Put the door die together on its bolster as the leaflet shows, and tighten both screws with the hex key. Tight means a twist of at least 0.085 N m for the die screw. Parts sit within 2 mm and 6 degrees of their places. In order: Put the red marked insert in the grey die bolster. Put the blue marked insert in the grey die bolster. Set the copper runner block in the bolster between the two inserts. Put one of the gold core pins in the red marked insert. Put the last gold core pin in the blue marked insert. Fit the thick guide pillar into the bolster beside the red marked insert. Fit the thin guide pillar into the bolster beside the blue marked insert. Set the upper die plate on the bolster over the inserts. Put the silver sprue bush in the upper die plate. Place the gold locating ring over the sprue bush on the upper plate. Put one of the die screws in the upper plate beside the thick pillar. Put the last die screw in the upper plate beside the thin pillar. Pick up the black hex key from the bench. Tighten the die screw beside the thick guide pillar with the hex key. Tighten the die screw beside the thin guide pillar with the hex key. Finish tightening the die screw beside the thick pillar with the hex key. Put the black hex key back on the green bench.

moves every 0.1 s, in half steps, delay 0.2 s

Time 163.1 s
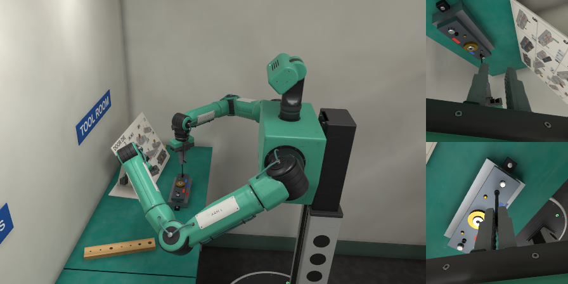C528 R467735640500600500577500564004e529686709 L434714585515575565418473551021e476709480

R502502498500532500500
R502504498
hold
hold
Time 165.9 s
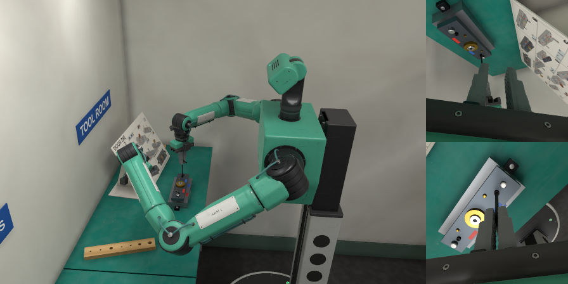C528 R467736640500600500568500574005e529687709 L434714585515575565418473551021e476709480

R502496498500444502500
R501496496498444502500
R501496496498446500500
R501498496498448500500
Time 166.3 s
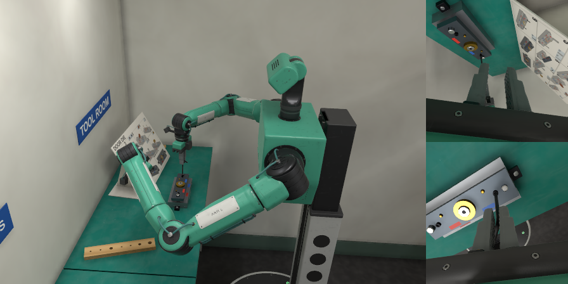C528 R467735641500600501536499593008e529686709 L434714585515575565418473551021e476709480

R501498496498466502500
R503502495498486502500
hold
hold
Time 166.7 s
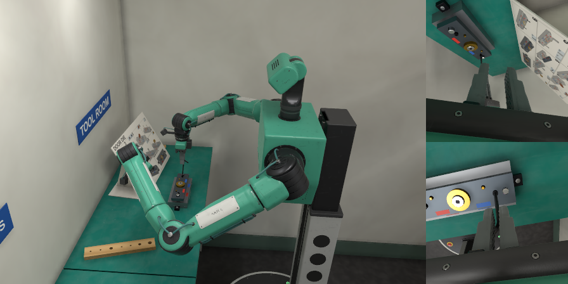C528 R467735641500600501508499600007e529685710 L434714585515575565418473551021e476709480

hold
R501500494498542500500e498498500
R501500494498586500500
R501500496498608500500
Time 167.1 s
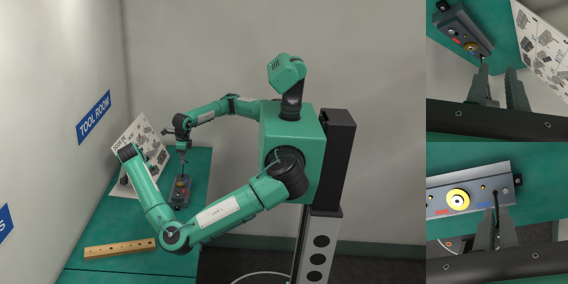C528 R467735641500600501509499600007e529685710 L434714585515575565418473551021e476709480

R502498498500586500500
R504498497500544500500
hold
hold
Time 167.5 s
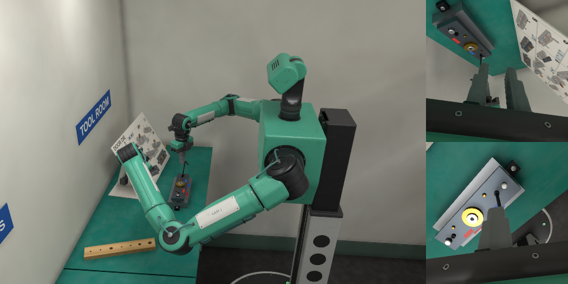C528 R467736640500600500567500575000e529686709 L434714585515575565418473551021e476709480

R502498498500500500500 L527508502495504511500
L552520509489508522500
L577528516484514530500
L590532520481516535500
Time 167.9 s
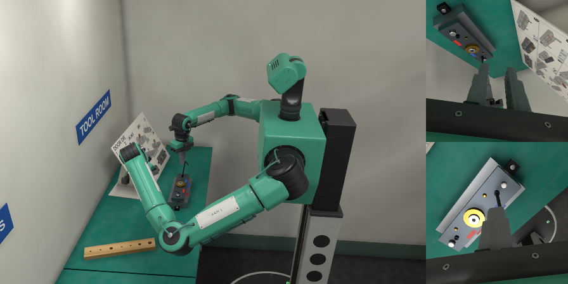C528 R467736640500600500568500573000e529686709 L437715586512577563421470553021e476709480

L596536521477518535500
L596538523474520534500
L594536526476522532500
L593536530475522528500
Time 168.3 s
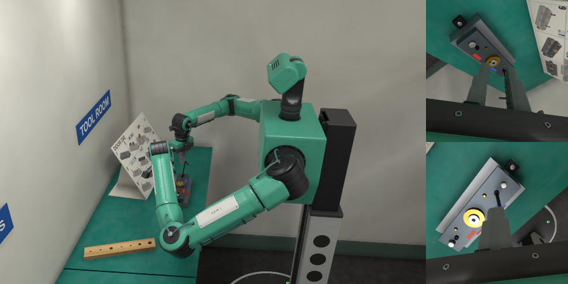C528 R467736640500600500568500573000e530686709 L455723590499587550436461566021e477710479

L591534532475524524500
L594534536475526522500
L592536540474526518500
L589536544475526511500
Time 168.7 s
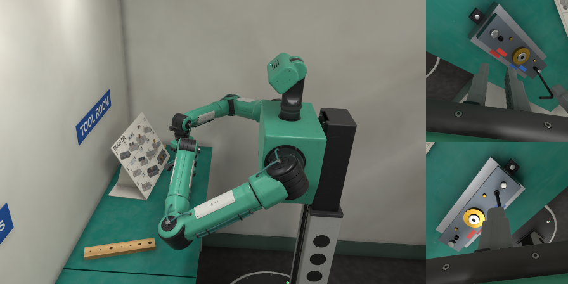C528 R467736640500600500568500573000e529686709 L474731597488593535456464582021e475709489

L587534549477526507500
L586534553478526503500
L585534559479528497500
L581534562479528493500
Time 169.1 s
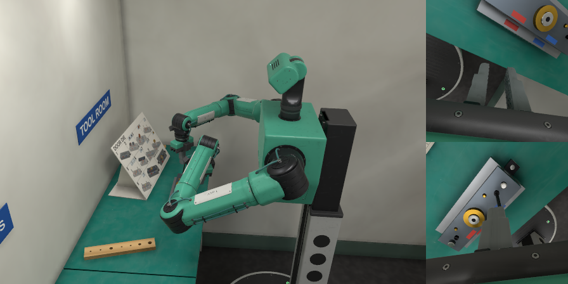C528 R467736640500600500568500573000e529686709 L492739607485597520475476594021e474708507

L579536564480528489500
L577540562482528488500
L570548557486526490500
L561556548489522491500
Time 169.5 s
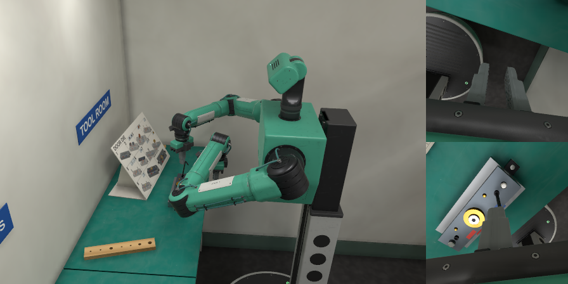C528 R467736640500600500568500573000e529686709 L508747620494600507494492600021e480708529

L538556529493514493500
L518550512
L504530499
hold
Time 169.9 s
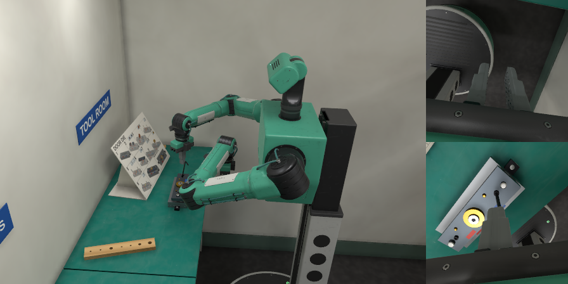C528 R467736641500600500568500573000e529686709 L519758629500600500507500600021e487711542

hold
hold
L502498498
L502496498
L502486498
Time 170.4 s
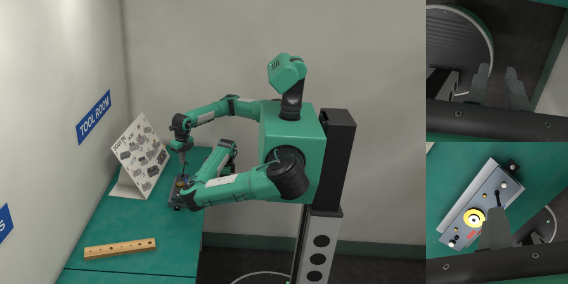C528 R467736640500600500568500573000e529686709 L519761629500600500507500600021e488712542

L501474496
L500458488506492503500
L499446478515484504500
L497434462525474507500
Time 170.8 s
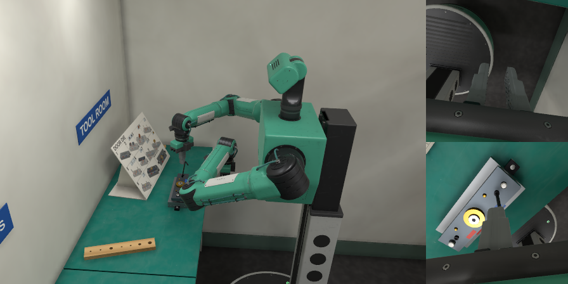C528 R467736640500600500568500573000e529686709 L519758629500600501507499600021e488711542

L495428448531468506500
L494426444535464505500e481520422
L495432446535464503500
L496446456529472502500
